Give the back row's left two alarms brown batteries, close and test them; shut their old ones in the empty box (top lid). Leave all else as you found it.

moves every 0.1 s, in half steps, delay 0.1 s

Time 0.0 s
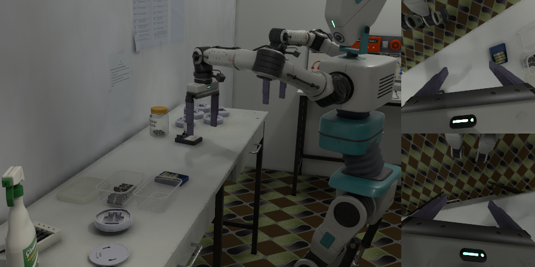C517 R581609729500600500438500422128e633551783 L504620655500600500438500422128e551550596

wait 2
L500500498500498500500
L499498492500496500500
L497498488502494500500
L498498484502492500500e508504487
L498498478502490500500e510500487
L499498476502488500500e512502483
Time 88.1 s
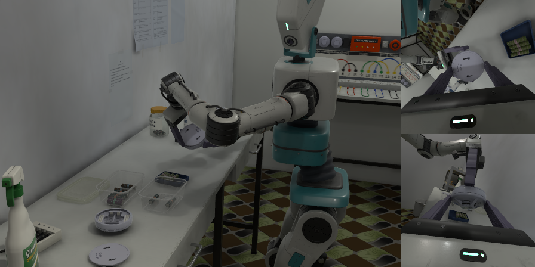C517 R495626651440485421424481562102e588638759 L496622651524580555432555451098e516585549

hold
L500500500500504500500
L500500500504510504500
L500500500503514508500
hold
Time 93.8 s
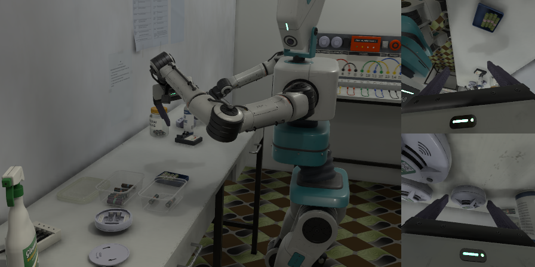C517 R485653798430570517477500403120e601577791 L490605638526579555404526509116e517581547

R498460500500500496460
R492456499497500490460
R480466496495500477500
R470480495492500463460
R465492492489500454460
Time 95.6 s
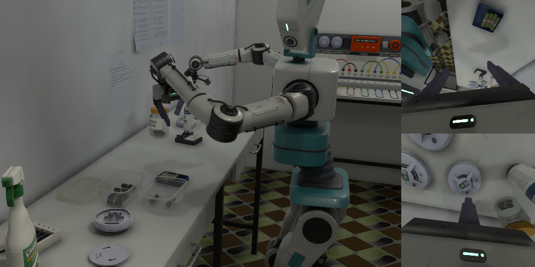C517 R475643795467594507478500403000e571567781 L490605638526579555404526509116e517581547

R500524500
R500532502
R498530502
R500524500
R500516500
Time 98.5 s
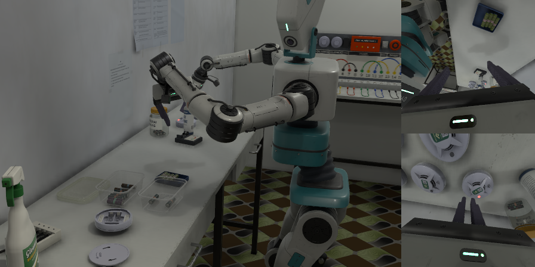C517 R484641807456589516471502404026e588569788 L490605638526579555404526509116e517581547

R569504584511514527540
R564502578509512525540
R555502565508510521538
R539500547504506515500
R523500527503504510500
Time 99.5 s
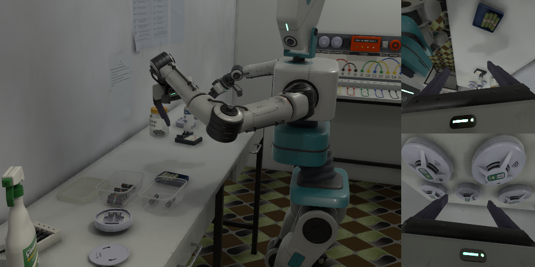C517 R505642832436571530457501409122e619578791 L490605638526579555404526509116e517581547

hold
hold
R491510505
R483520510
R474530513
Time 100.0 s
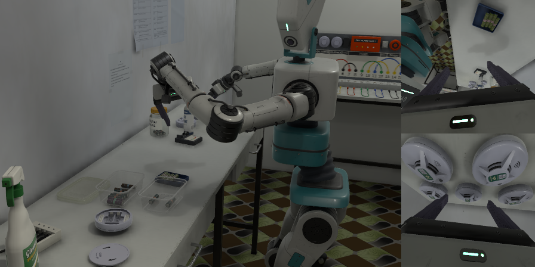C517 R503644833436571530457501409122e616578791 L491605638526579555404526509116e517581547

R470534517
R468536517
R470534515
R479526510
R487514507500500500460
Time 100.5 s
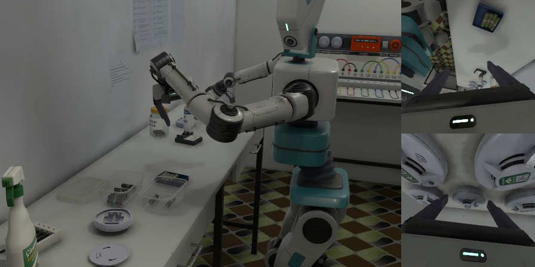C517 R496652837436571530458501409122e606578791 L490605638526579555404526509116e517581547

R494506503500500500460
R498502502500500500460
hold
R500500500500500500460
R500500500500500500490
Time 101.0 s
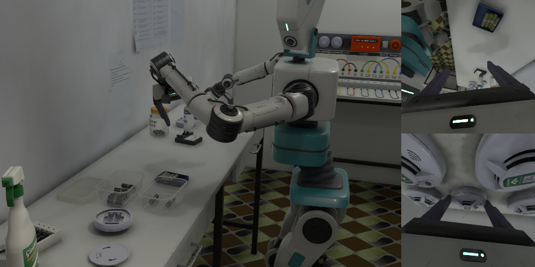C517 R495654837436571530457500409102e603578791 L490605638526579555404526509116e517581547

R500500500500500500490
R500500500500500500490
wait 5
R500488500
R500476498
R500454496
R503438492498500502500
R510440469487502505500
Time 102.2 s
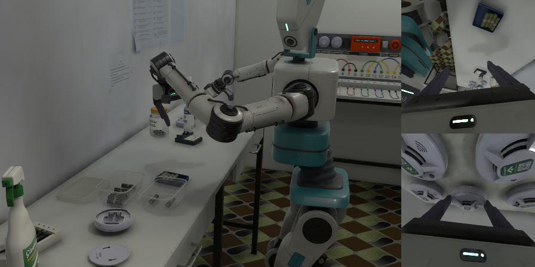C517 R495647837436571530457500409102e605577791 L490605638526579555404526509116e517581547

R521452442475506507500
R532466413465508510500
R539476390454508511500
R542482378451508511500
R542480374449508508500
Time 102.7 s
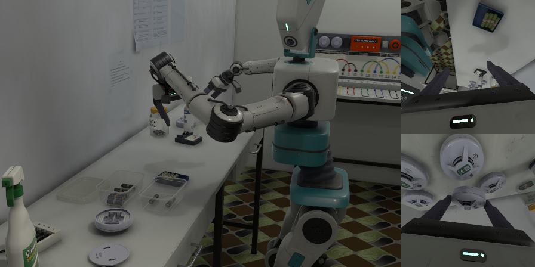C517 R503637816432572513453471417102e619578790 L491605638526579555404526509116e517581547

R544480374447510506500
R544482374445510506500e563526477
R541484372445508504500
R533484371445508504500
R523488372446508500500
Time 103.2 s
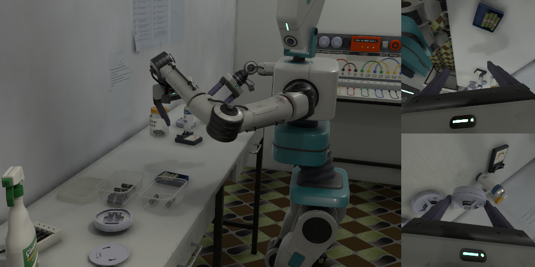C517 R515631782428568485449434445102e637584785 L491605638526579555404526509116e517581547

R509488370446506500500e517510492
R495492369446506500500e500504500
R483496369446506498500e481496510
R476498371446504496500
R474498370446504494500
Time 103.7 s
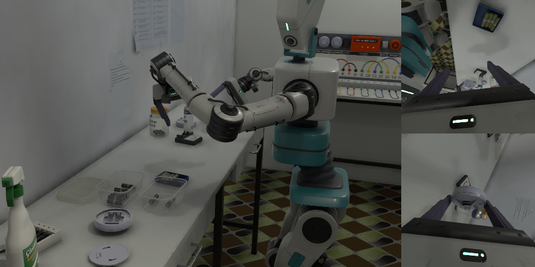C517 R515629747427555459445417487102e639585784 L491605638526579555404526509116e517581547

R474498370446502494500
R474496374450502494500
R479498403460502494500
R486500432472500495500
R488498444476500495500
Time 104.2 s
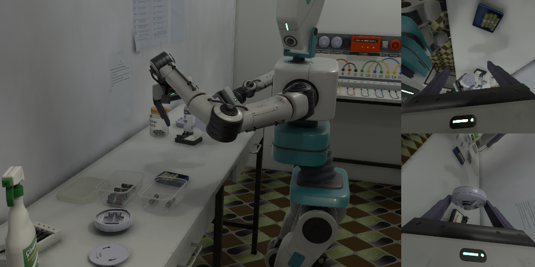C517 R509629717429537440440423523102e621580790 L490605638526579555404526509116e517581547

R490498447478500496500
R490498445478500496500
R489498440476498495500
R487496438474498495500
R485496438472498495500
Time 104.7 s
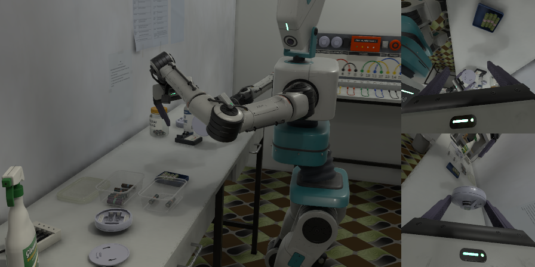C517 R506629701431527433436433538102e610586791 L491605638526579555404526509116e517581547

R484496428470498495500
R481496403461496492500
R477494383453494489500
R474494376451494488500
R475494380453492489500 L502506502502506504500
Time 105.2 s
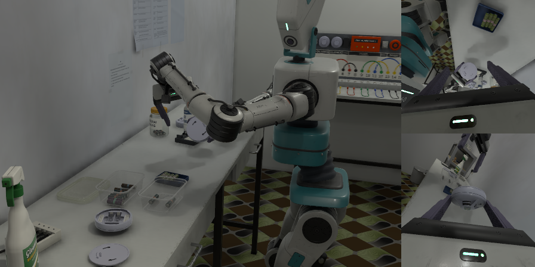C517 R500627676436507424430455555102e597611783 L490605638526579555404526508116e517581547

R478494389455490489500 L507520513507520513500
R482496405463492490500 L511532523512532521500
R489498434475494493500 L513534526513536526500
R496498463486496496500 L512528521512530521500
R498498486 L505516511505516511500
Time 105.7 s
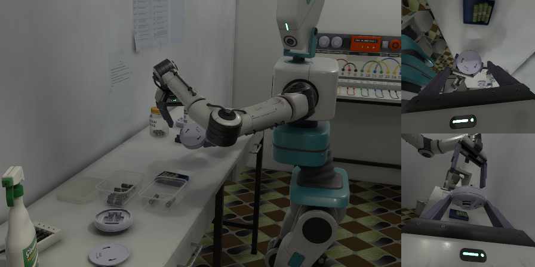C517 R496626652441486421423482561102e588637761 L493612642526579555406509532116e517584548

R498500496498498500500
L500500500500500500500
hold
hold
R500498498
hold
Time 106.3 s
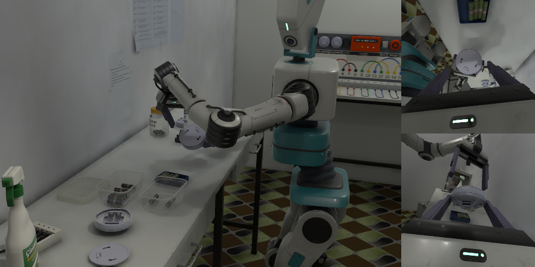C517 R495626651441485420422483560102e587638759 L493613643527579555407506537116e516586549

hold
hold
L502506504
L503514510
L506524517500500502500
L507530523
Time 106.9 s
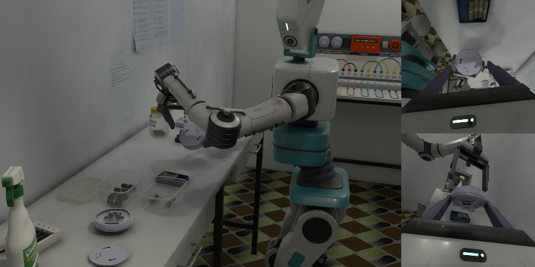C517 R495626650441485420422483560102e587638759 L493615644527579555407506536116e516586549

L509532525
L510530521
L506522515
L505514509500500500460
L502508504500500500460
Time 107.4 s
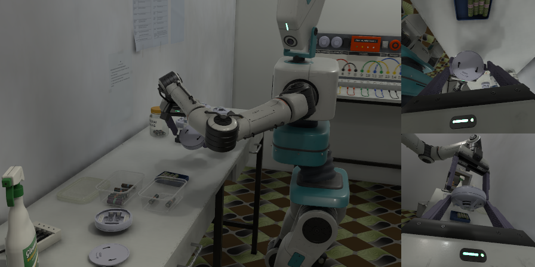C517 R495626650441485420422483560102e587638759 L496622650526579555407505536116e515589551

L500502502500500500460
L500500500500500500460
L500498500500500500490
L500498500500500500490
L500498500500500500490
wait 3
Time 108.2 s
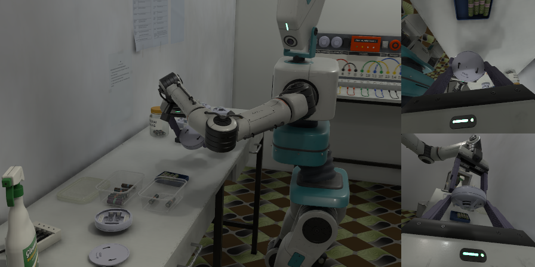C517 R495626650441485420422483561102e587638759 L496623650526580555407505537098e515590551

hold
L500500502495484489500
L500500502491466477500
L500500500484446464500e503488494
L500498500477430453500
L500498500474420447500
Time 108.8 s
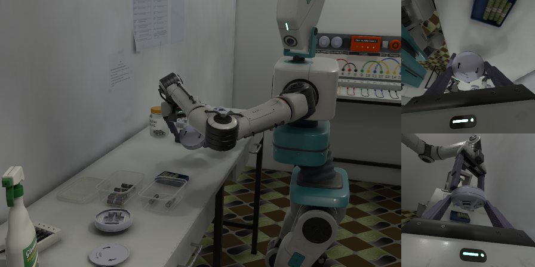C517 R495626650442485420422483560102e587638759 L496623650526579555404527506098e515589551

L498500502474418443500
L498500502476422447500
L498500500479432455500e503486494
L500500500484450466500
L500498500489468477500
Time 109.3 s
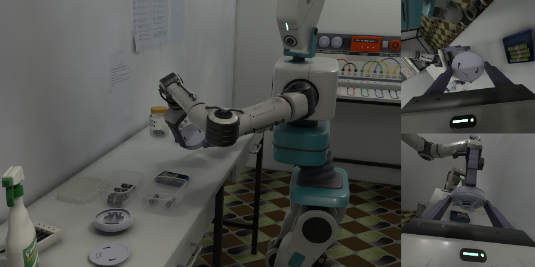C517 R495626651441485420422483561102e587638759 L496623650526579555445559441098e516586550

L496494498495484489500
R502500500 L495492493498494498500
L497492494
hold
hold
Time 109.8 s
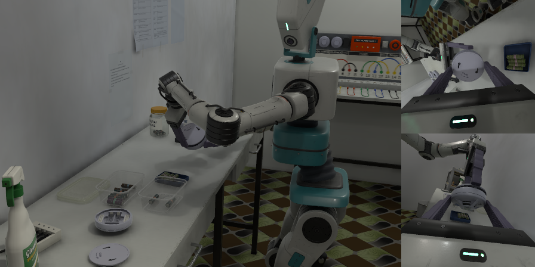C517 R496626650441485420422483560102e587638759 L495621649525580555457560433099e516584549

hold
hold
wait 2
L498492496
L493482487
L489466477
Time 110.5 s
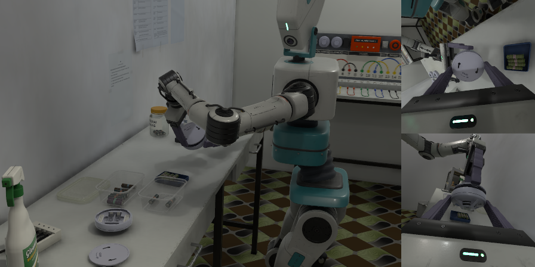C517 R495626651441485420422483560102e587638759 L495620649526580555457560433098e516584549

L485454468
L484448464
L480446466
L468448478496502502500
L456454499489502505500e471468539
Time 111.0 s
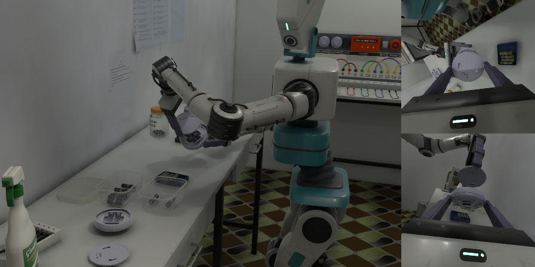C517 R496626650441485420422483560102e587638759 L490607640525580555457560433098e517580547

L440466529483502510500e454460569
L430486546478502514500e448460591
L434524547476502513500e458476584
L443560538474500515500
L455592527474500515500
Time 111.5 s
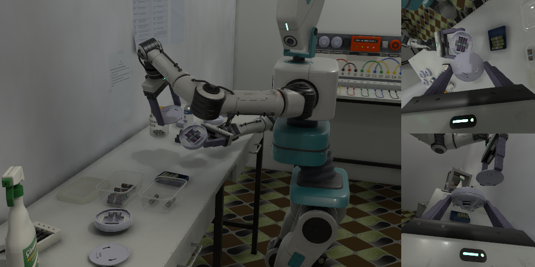C517 R496626651441485420422483560102e587638759 L474605648519590539450543425098e506572565

L463610522474502515500
L466616520476504515500
L466616518476502515500e487526547
L466614518474502515500e488524555
L468610518474502515500e491526559
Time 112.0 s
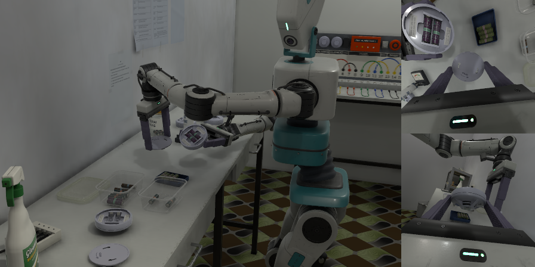C517 R495626651441485420422483560102e587638759 L464635654508599515445517418098e501577580

L472598515479502512500e493528558
L479578512485502508500
L489552507491502505500
L496528502498500504518
L500510500
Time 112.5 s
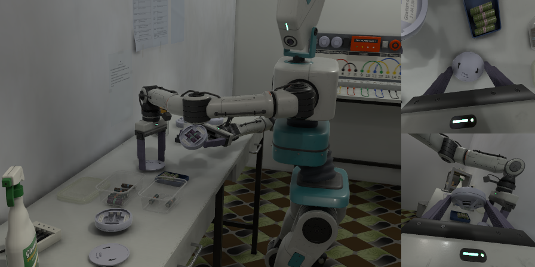C517 R495626651441485420422483560102e587638759 L458656657500600500442500418098e499584594

hold
L500500500
L500500500
hold
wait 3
L500490500
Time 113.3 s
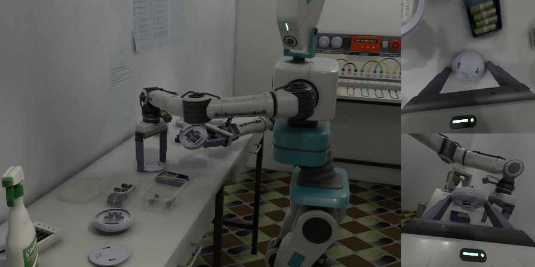C517 R496626651441485420422483560102e587638759 L458656657499600500443500418116e499584593

L500478500
L500458500
L502444500502500500460
L506432499506502501460
L513428495514504502460e502470460
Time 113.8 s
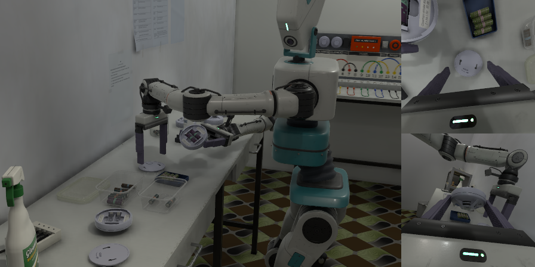C517 R496626651441485420422483560102e587638759 L459646657499600501443501418114e499581593

L525424495528504503460e511478421
L537422494538506504460e519488400
L545420491545508507461
L547418491551510508500
L551426490555510508500
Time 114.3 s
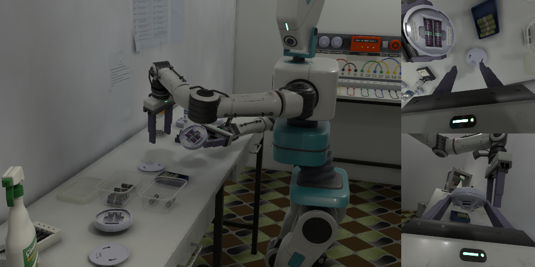C517 R496626651441485420422483560102e587638759 L467625655494594533437522425059e503576571

L556440486555510508500
L564462483553510510500
L569484480553508512500
L569502478549506512500
L563512479541506509500
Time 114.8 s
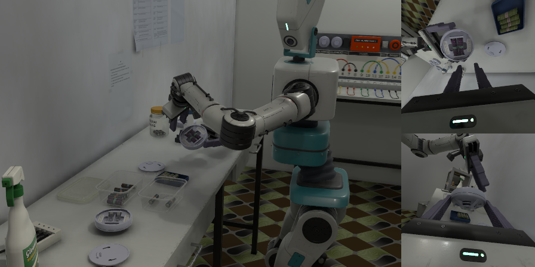C517 R496626651442485420422483560102e587638759 L484614651489566574428546449037e525584539

L544512485529504507500
L525508491520502504500
hold
L502502498
hold
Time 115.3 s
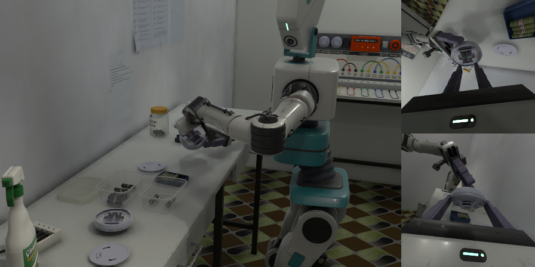C517 R496626651441485420422483560102e587638759 L493616648488549586424552460037e543584527

hold
L502500500
hold
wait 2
L502508504
L507516511
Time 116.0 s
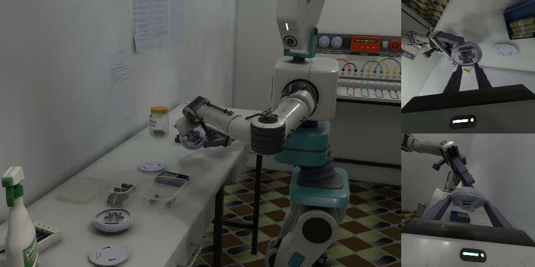C517 R496626651441485420422483560102e587638759 L493616648489549586424552460037e543584527

L510526517
L512530519
L510524515
L505516511500500500489
L504508504
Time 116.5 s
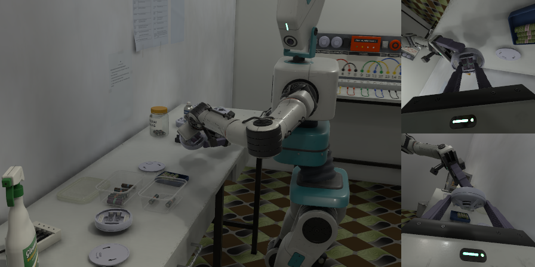C517 R495626651441485420422483560102e587638759 L495622652489549586424552460037e541586529

hold
hold
L502502502
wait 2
R500498498500500500500 L502504502
L504508504500500500503
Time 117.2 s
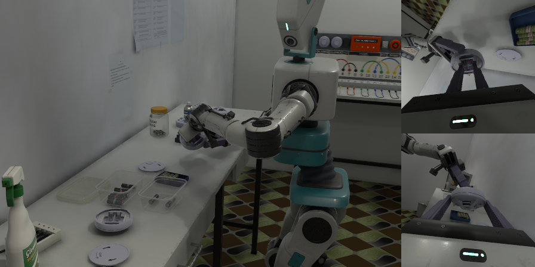C517 R496627651441485420422483560102e587638759 L495623652489549586424552460028e540586529

L505512509
R498494496 L507514511
L505512509
L505512507
hold
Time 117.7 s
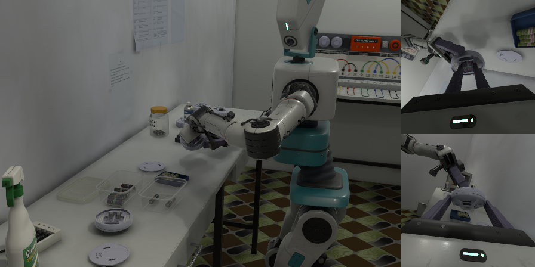C517 R495627651441486420422483561102e587638759 L496625653488549586424552460031e540587529

L504504504
hold
hold
hold
L502504502500502500493
L502502502
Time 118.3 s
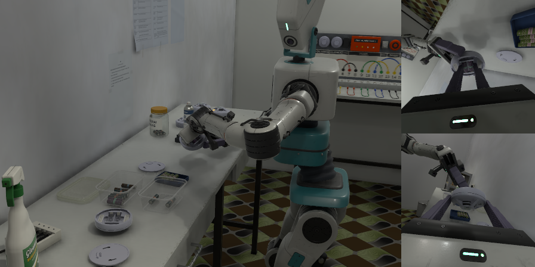C517 R495627651441486420422483561102e587638759 L496625653489549586424552460031e540587529

hold
hold
hold
L502502502
L500496500498500500505
L498490496
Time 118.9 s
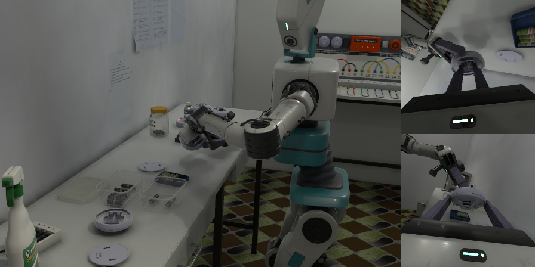C517 R495627651441486421422483561102e587638759 L496625653489549586424552461029e540587529

L497486492500500500500
L495482489
L491480487
L490476485500500500529
L486470482499496494500
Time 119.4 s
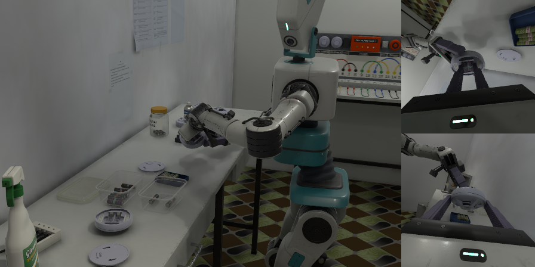C517 R496625650442484420422483560102e586638758 L496622651490550586425553461029e541586529

L486470480498492484500
L493484487490484463500
L497494494486476442500e466496520
L500500498482470432500
L502502498478466427500
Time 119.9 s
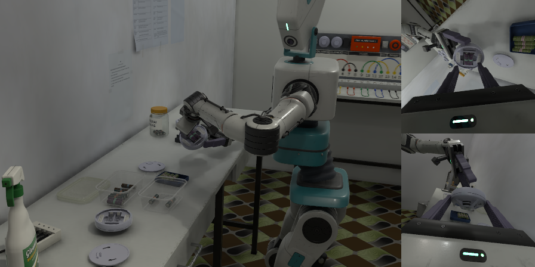C517 R495626650441485420422483560102e587638759 L493617648495557582446567449058e538584530

L504504498476464427500
L502504498474462429500
L502502498469458432500
L502500498467456436500e455484539
L502500498468458442500
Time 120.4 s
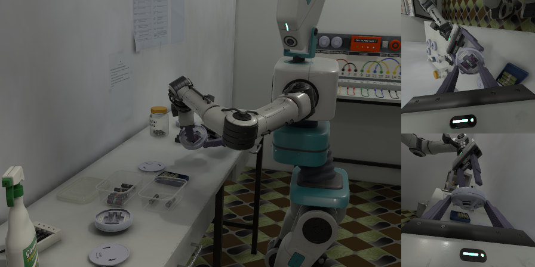C517 R495626650441486420422483560102e587638759 L494618647513573568517566426058e525584539

L502502498471464450500
L504502498478474463500
L502500498486484478500
L500500498493492491500
L500500500
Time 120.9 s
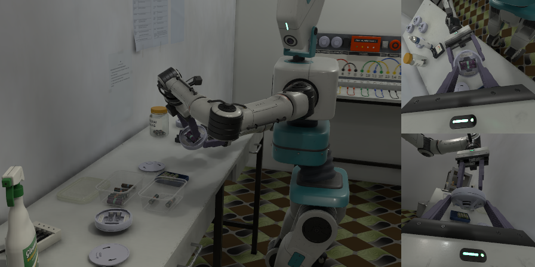C517 R495626650441486420422483560102e587638759 L495618647526579555559533426058e517581547

hold
hold
hold
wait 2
L507502509502500496500
L516506516503500494500
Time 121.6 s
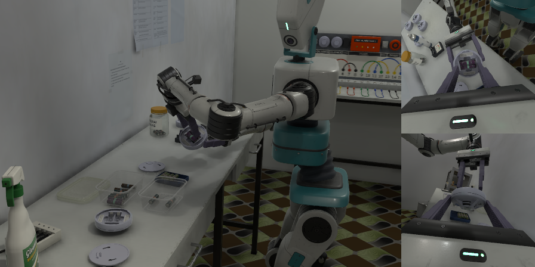C517 R495626650441485420422483560102e587638759 L495618647526579555560531426058e517580548

L520512520503500494500
L518516522502500496500
L512516517502500498500
L507514511
hold
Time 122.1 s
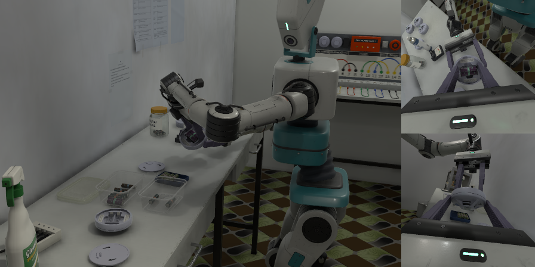C517 R495626650441486420422483560102e587638759 L499621652529577557561531427058e516582549

L502502502500500500460
L500502502500500500460
L500502502500500500460
L502502500500500500460
L502502500500500500490
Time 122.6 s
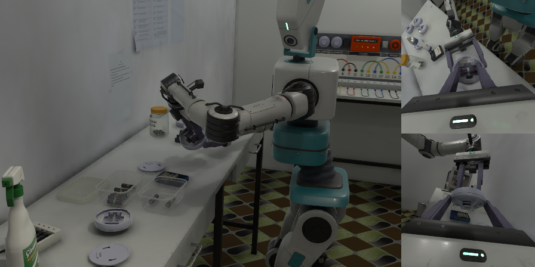C517 R495627651441486420422483560102e587638759 L499622652529577557561531427049e516583549

L500502502500500500490
L500502502500500500490
hold
hold
hold
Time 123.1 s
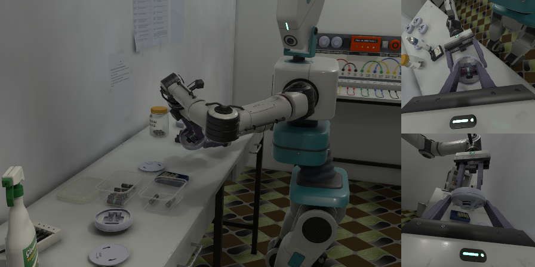C517 R495627651441486420422483560102e587638759 L499622652529577557561530427049e515583549

L498494496e503488494
L497488492e502488496
L493482487
L490478485
L490476483
